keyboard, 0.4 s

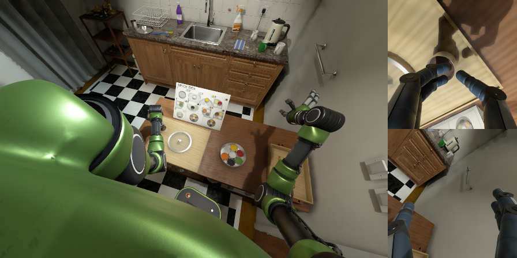R 504 478 434, 49 29 82, 51 -86 -1, 126, tips 0 -75 146, 12 74 147, -12 74 147. L -260 868 564, 4 99 -10, -40 11 91, 11, tips 0 15 145, 12 -13 146, -12 -14 146. Base. Camera 1729, 0 86 52, 100 0 0

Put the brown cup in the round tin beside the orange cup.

L> f7
